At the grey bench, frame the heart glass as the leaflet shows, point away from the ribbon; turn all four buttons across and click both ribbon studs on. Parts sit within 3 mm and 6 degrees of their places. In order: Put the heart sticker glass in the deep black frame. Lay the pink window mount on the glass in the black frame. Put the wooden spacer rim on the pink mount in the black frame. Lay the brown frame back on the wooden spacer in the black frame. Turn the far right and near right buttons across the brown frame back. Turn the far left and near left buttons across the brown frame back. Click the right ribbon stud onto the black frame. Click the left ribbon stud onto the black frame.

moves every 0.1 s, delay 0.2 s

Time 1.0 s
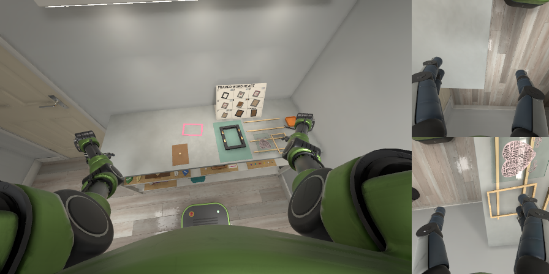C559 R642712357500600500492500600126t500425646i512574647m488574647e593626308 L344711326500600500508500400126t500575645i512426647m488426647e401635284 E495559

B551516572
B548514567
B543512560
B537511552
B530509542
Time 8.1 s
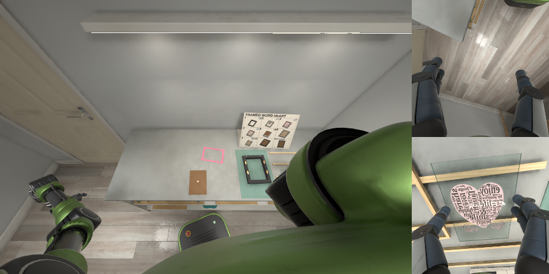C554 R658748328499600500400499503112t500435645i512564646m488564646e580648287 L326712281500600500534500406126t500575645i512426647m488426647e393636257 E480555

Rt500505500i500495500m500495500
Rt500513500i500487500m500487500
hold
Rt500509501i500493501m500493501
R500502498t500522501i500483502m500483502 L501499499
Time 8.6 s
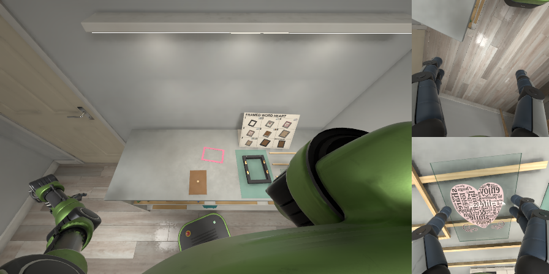C554 R658748328499600500400499503101t500441645i512559646m488559646e580648287 L326713282500600500534500406126t500575645i512426647m488426647e393636257 E480555

R500500498t500536499i500472501m500472501
R500497498t500539497i500469500m500469500
R500493498
R500489499
R500487499
R500488499
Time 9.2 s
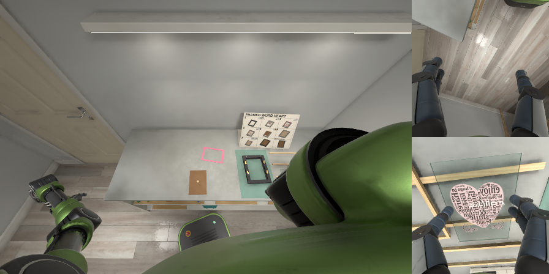C554 R658746328499600500400499503100t500442645i512559646m488559646e578649286 L326712281500600500534500406126t500575645i512426647m488426647e392636256 E480555

R500491500
hold
hold
hold
R500494499500501500500
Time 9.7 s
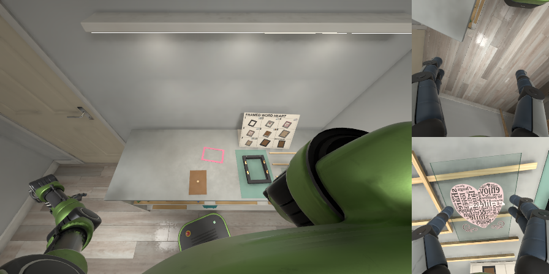C554 R658743328499600500400499503100t500442645i512559646m488559646e577650285 L326712281500600500534500406126t500575645i512426647m488426647e393636257 E480555

R499488499500502500500
R496483501500507500500
R492484503499512500500
R488488505499518500500
R485494506499521500500
R484497507499523500500
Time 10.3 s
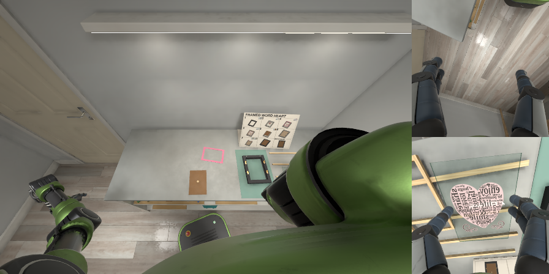C554 R656738329499600500401499512100t500442645i512559646m488559646e574651284 L326712281500600500534500406126t500575645i512426647m488426647e393636257 E480555

R484498507499524500500
R484498508500524501500
R484498508500524501500
R484497507500524501500
R484497507499524501500
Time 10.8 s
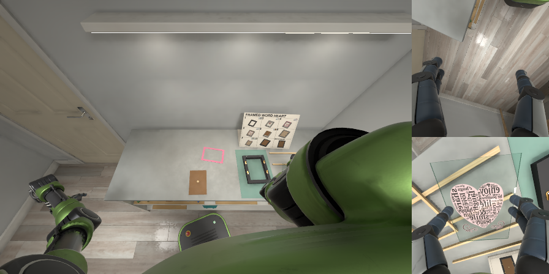C554 R649737332498600499410499544100t500442645i512559646m488559646e574650288 L326712281500600500534500406126t500575645i512426647m488426647e393636256 E480555

R484498507499524501500
R484498508499524501500
R484498508499524501500
R483498507499524501500
R483498507500524501500
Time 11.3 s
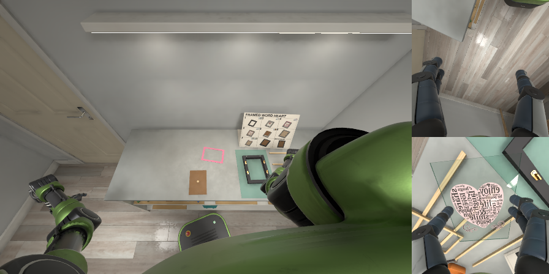C554 R642737336498600499432499573100t500442645i512559646m488559646e575648293 L326712281500600500534500406126t500575645i512426647m488426647e393636256 E480555

R484498507500524501500
R484498507500524501500
R484497507500524501500
R484497507500524501500
R483498506500524501500
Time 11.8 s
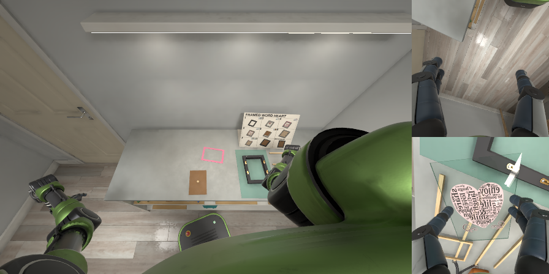C554 R635736339497600500462499592100t500442645i512559646m488559646e577646297 L326712281500600500534500406126t500575645i512426647m488426647e393636256 E480555

R484498507500524501500
R483498507500524501500
R483498507500524501500
R483498507500524502500
R484497507500524502500
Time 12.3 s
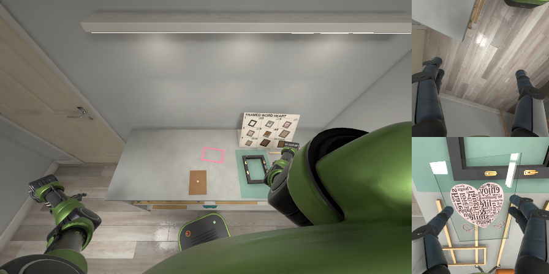C554 R628736343496600501497499600100t500442645i512559646m488559646e578644300 L326712281500600500534500406126t500575645i512426647m488426647e393636256 E480555

R484497507501524501500
R484498507501524501500
R484498507501524501500
R484498507500524501500
R484497507500524501500
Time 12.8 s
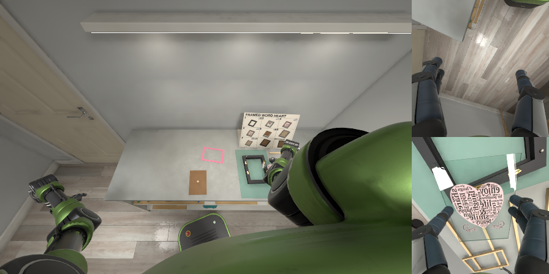C554 R621735346496600503532498595100t500442645i512559646m488559646e578644300 L326712281500600500534500406126t500575645i512426647m488426647e393636256 E480555

R483498506501524501500
R483498506501524501500
R483498506501524501500
R483497507501524501500
R483498507501524501500
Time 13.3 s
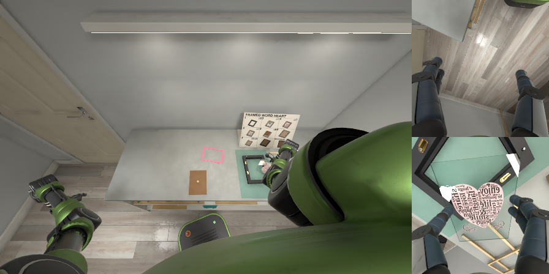C554 R614735349496600505564498577100t500442645i512559646m488559646e576646298 L326712281500600500534500406126t500575645i512426647m488426647e393636256 E480555

R483498507501524501500
R484498507501524501500
R483498507501524501500
R484498507501524500500
R483498507501524500500
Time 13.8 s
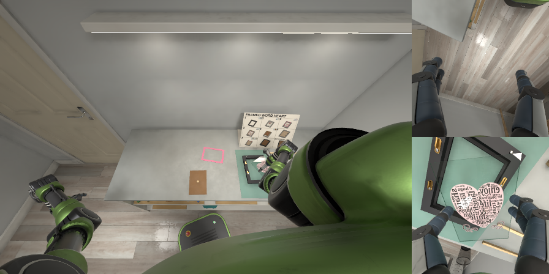C554 R607734353498600507587499550100t500442645i512559646m488559646e572649294 L326712281500600500534500406126t500575645i512426647m488426647e393636256 E480555

R484498507501524500500
R483499506501523501500
R486503506502521500500
R488510504501517500500
R493513503501511500500
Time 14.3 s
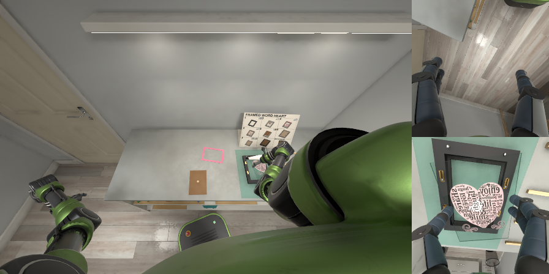C554 R600734356500600508599498517100t500442645i512559646m488559646e566652289 L326712281500600500534500406126t500575645i512426647m488426647e393636256 E480555

R496513501501506500500
R499509500
hold
hold
hold
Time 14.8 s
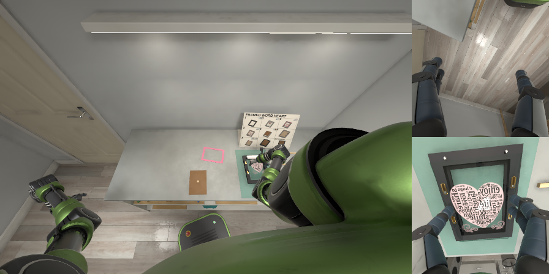C554 R597738358502600509600498503100t500442645i512559646m488559646e565652288 L326712281500600500534500406126t500575645i512426647m488426647e393636256 E480555

hold
R500501499501500502500
R500504499502500503500
R500506498502500504500
R500507498502500503500
R500507498502500502500
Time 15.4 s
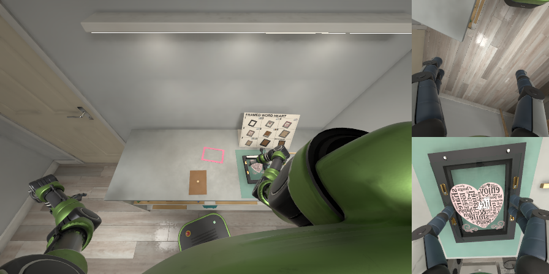C554 R597740358499599511600500503100t500442645i512559646m488559646e566652289 L326712281500600500534500406126t500575645i512426647m488426647e393636256 E480555

R500506499
R501504498
hold
R502500497
R503500497
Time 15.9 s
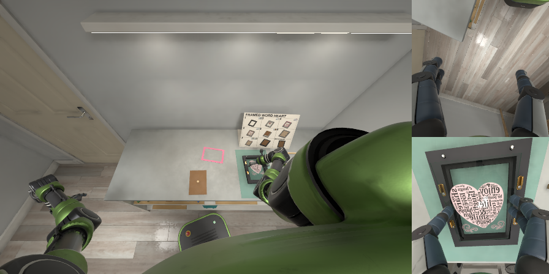C554 R597742357497599513600502503100t500442645i512559646m488559646e567651289 L326712281500600500534500406126t500575645i512426647m488426647e393636256 E480555

R502500497500500499500
R501502498501500498500
R500502498502500497500
R500503498503500497500
R499504498503500497500
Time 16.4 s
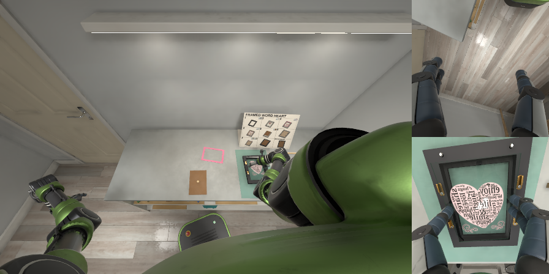C554 R597743357499599513600501503100t500442645i512559646m488559646e567652288 L326712281500600500534500406126t500575645i512426647m488426647e393636256 E480555

R499504498504500498500i500469500m500469500
R500503498t500528500i500477501m500477501
R500501498502500500500t500509503i500493502m500493502
Rt500495501i500503500m500503500
Rt500493500i500505500m500505500
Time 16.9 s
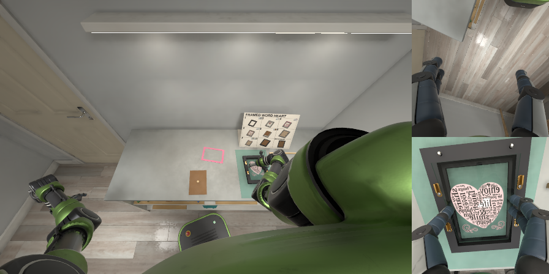C554 R597745356502598518600498503100t500442645i512559646m488559647e565653286 L326712281500600500534500406126t500575645i512426647m488426647e393636256 E480555

Rt500491499
Rt500496500m500503500
Rt500499500i500501500m500501500
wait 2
R501492500
R500485500
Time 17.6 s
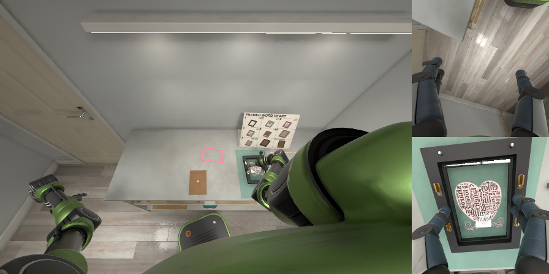C554 R597745356501598518600498503111t500435646i512564647m488564647e565653286 L326712281500600500534500406126t500575645i512426647m488426647e393636256 E480555

R498480500500497500500
R496480500500493500500
R492485502499486500500
R489492504499481500500
R486497505499477500500
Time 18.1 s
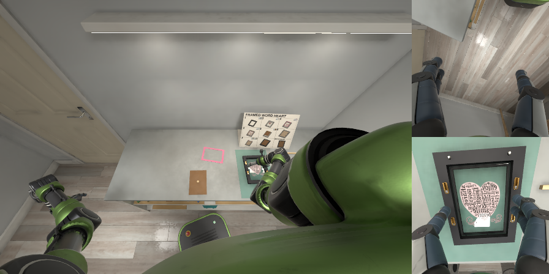C554 R596738357500598518599498510111t500435646i512564647m488564647e563653285 L326712281500600500534500406126t500575645i512426647m488426647e393636257 E480555

R486499506499476500500
R485500505499475500500
R485500505499476500500
R485500505499476500500
R485499504499476500500
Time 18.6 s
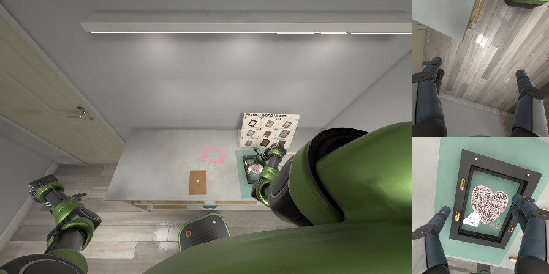C554 R589737359495599515590498544111t500435646i512564647m488564647e564652290 L326712281500600500534500406126t500575645i512426647m488426647e393636256 E480555

R485499505499475500500
R484499505499475500500
R484500505499475500500
R485500505499476499500
R485500505499476499500
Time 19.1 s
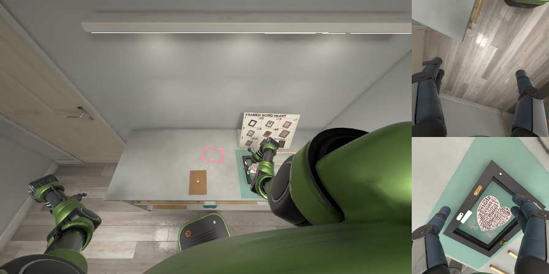C554 R582737362490599511568498573111t500435646i512564647m488564647e564650296 L326712281500600500534500406126t500575645i512426647m488426647e393636256 E480555

R485500505499476499500
R485499505500475499500
R484500505500475499500
R484500505500476499500
R484500505499476499500
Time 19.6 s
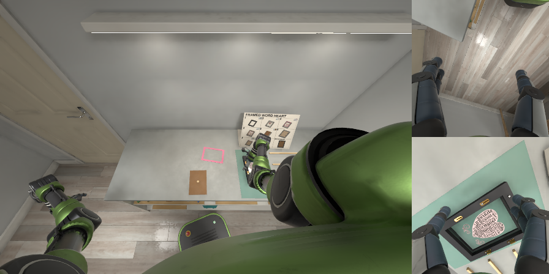C554 R576737364489599507538498593111t500435646i512564647m488564647e561648301 L326712281500600500534500406126t500575645i512426647m488426647e393636256 E480555

R485499505499476499500
R485499505499475500500
R485499505500475500500
R485499505500476499500
R484500504500476499500
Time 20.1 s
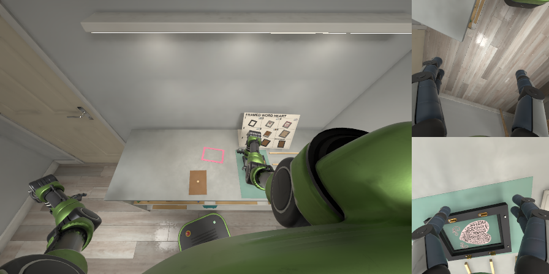C554 R569737366488599501502499600111t500435646i512564647m488564647e558647306 L326712281500600500534500406126t500575645i512426647m488426647e393636256 E480555

R484500505500476499500
R484500505501475499500
R485500505501475499500
R485500504501476499500
R484500504500476499500
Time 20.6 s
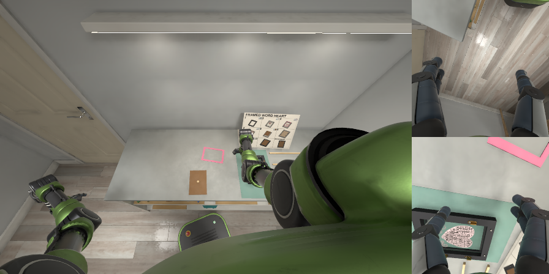C554 R562738369490599498467499594111t500435646i512564647m488564647e553646308 L326712281500600500534500406126t500575645i512426647m488426647e393636256 E480555

R484499505500476499500
R484499505500475499500
R485499505501476499500
R485500504501476500500
R485500504501476500500
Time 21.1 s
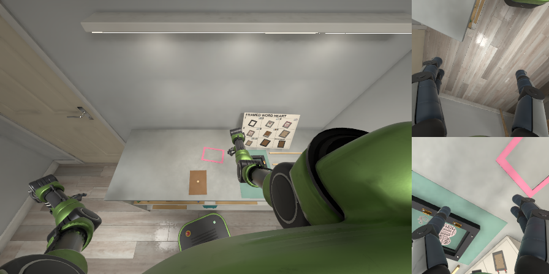C554 R555738371493600495435499576111t500435646i512564647m488564647e548646308 L326712281500600500534500406126t500575645i512426647m488426647e393636256 E480555

R484500504501475500500
R484500505501475499500
R485500505501476499500
R485500505501476499500
R485500505501476500500
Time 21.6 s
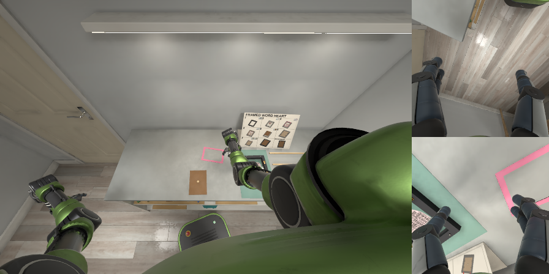C554 R549738373496600493412499548111t500435646i512564647m488564647e544647307 L326712281500600500534500406126t500575645i512426647m488426647e393636256 E480555

R484499504502475500500
R485499504502475500500
R485500504501475500500
R485500505501476500500
R485500505501476500500
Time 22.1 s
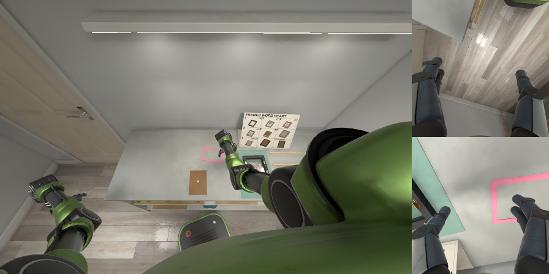C554 R542738376498600494401499513111t500435646i512564647m488564647e541648303 L326712281500600500534500406126t500575645i512426647m488426647e393636256 E480555

R485500504501476500500
R485500504501476501500
R485500504501476501500
R485500505502475501500
R485499505502475500500
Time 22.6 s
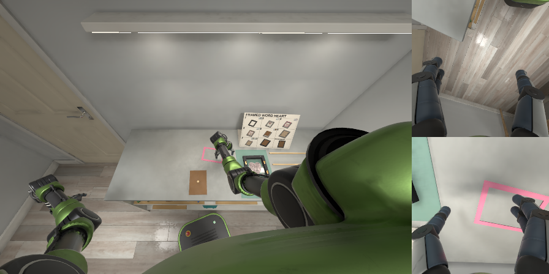C554 R535738378500600494403499478111t500435646i512564647m488564647e539650299 L326713281500600500534500406126t500575645i512426647m488426647e393636256 E480555

R485500505502475500500
R485499505501476501500
R485500504501476501500
R485500504501476501500
R485500504501476501500
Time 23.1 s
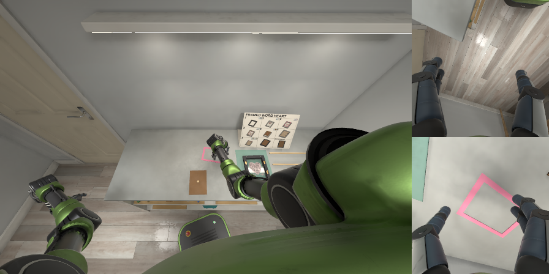C554 R528738380501600496417499444111t500435646i512564647m488564647e538651296 L326713281500600500534500406126t500575645i512426647m488426647e393636256 E480555

R485499505501476501500
R486499505501476501500
R486500505501475501500
R485500505501475502500
R485500504501475502500
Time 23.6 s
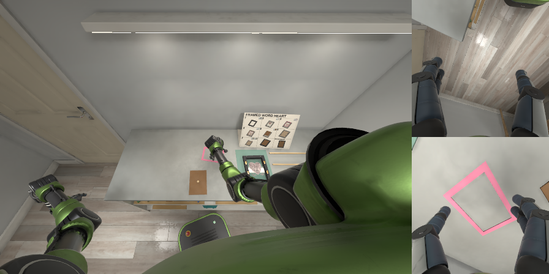C554 R521738383502600498442499419111t500435646i512564647m488564647e538652293 L326713281500600500534500406126t500575645i512426647m488426647e393636256 E480555

R485500504501476502500
R486501504501477501500
R488507504501480501500
R491513503501484501500
R495518502500490501500
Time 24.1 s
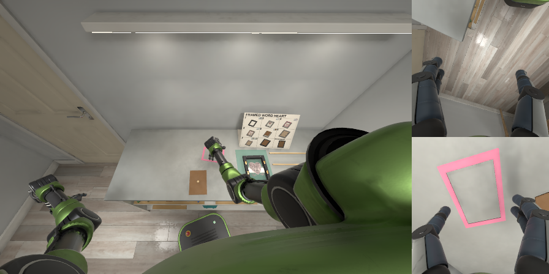C554 R515739385501600499474499404111t500435646i512564647m488564647e538652293 L326713281500600500534500406126t500575645i512426647m488426647e393636256 E480555

R499518500500495501500
R500513500
hold
hold
hold
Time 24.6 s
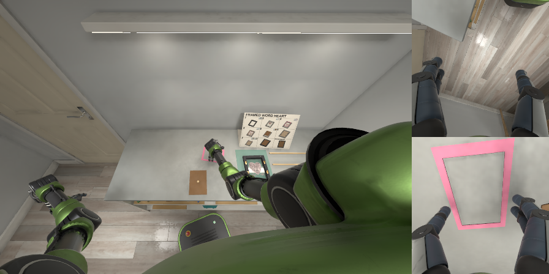C554 R513746385500600499483499402111t500435646i512564647m488564647e537651296 L326713281500600500534500406126t500575645i512426647m488426647e393636256 E480555

hold
hold
R502499500
R503499500
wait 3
R502503499
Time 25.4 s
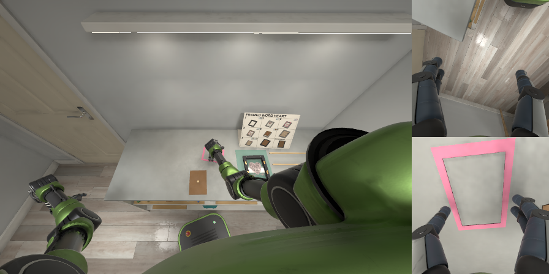C554 R514746386500600499483499402111t500435646i512564647m488564647e537651296 L326713281500600500534500406126t500575645i512426647m488426647e393636256 E480555

R503507500
R503510500
R503511500
R502510500
R502509500
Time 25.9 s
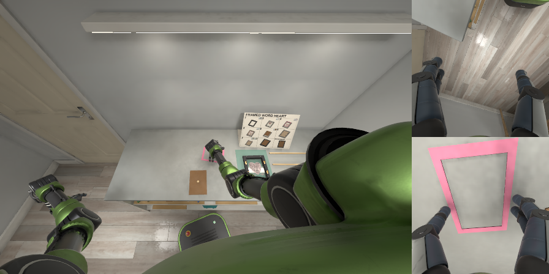C554 R514749386500600499483499402111t500435646i512564647m488564647e537650298 L326713281500600500534500406126t500575645i512426647m488426647e393636256 E480555

hold
R501503499t500499500
hold
Rt500504500i500496500m500496500
Rt500512500i500488500m500488500
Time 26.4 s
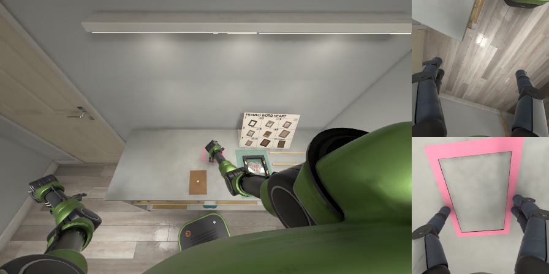C554 R514750387500600500483500402112t500435645i512564647m488564647e536649300 L326713281500600500534500406126t500575645i512426647m488426647e393636257 E480555

Rt500512500i500488500m500488500
Rt500507501i500494501m500494501
Rt500520501i500484502m500484502
R502499498t500534499i500473501m500473501
R502497498t500539497i500469500m500469500
R502493498
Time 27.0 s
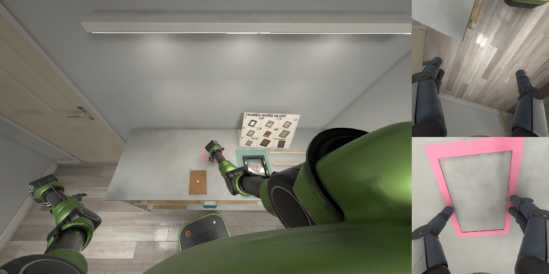C554 R514750386500600499483499402101t500442645i512559646m488559646e536649300 L326713281500600500534500406126t500575645i512426647m488426647e393636257 E480555

R501489499
R501487499
R501488499
R501491499
hold
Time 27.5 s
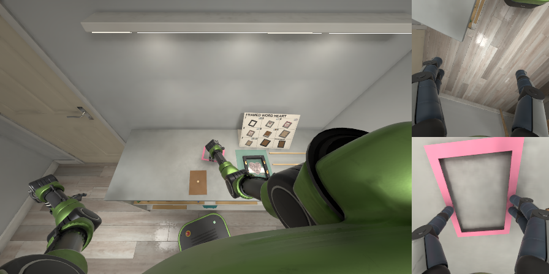C554 R514747386500600499483499402100t500442645i512559646m488559646e537651296 L326713281500600500534500406126t500575645i512426647m488426647e393636256 E480555

hold
hold
hold
R501493500
R501485499500501500500
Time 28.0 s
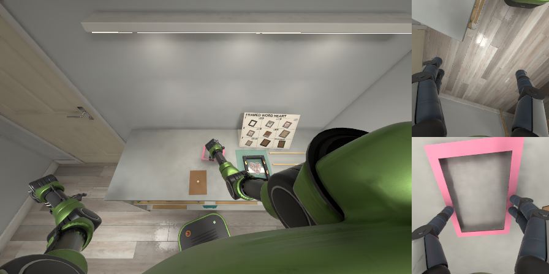C554 R514746386500600499483499402100t500442645i512559646m488559646e537651296 L326713281500600500534500406126t500575645i512426647m488426647e393636256 E480555

R501479497500505500500
R500477493500509501500
R500482489500515501500
R499488485501519502500
R499493483501523502500
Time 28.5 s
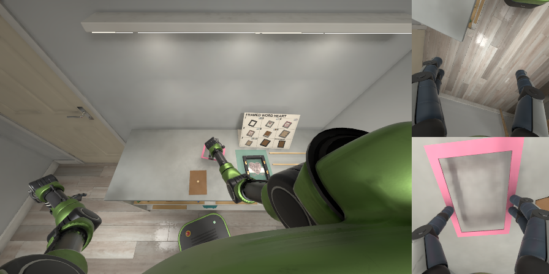C554 R514738384499600499474499403100t500442645i512559646m488559646e538652291 L326713281500600500534500406126t500575645i512426647m488426647e393636256 E480555

R499495482501524502500
R499496483501524502500
R499496482501524501500
R499496482500524501500
R499495482501525501500
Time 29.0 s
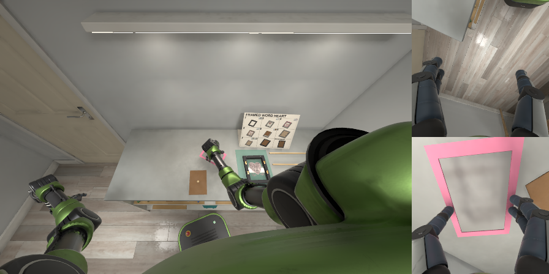C554 R513736377496600502443499418100t500442645i512559646m488559646e539654286 L326713281500600500534500406126t500575645i512426647m488426647e393636256 E480555

R499495482501525502500
R499496482501524502500
R499496482501524502500
R499496482501523501500
R499497485501520501500
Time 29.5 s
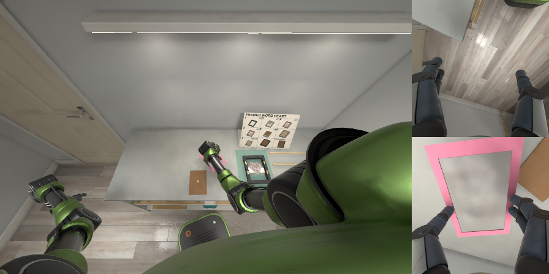C554 R512734370495600505417499444100t500442645i512559646m488559646e539654283 L326713281500600500534500406126t500575645i512426647m488426647e393636256 E480555

R499497489501515500500
hold
R501499497500504500500
hold
hold
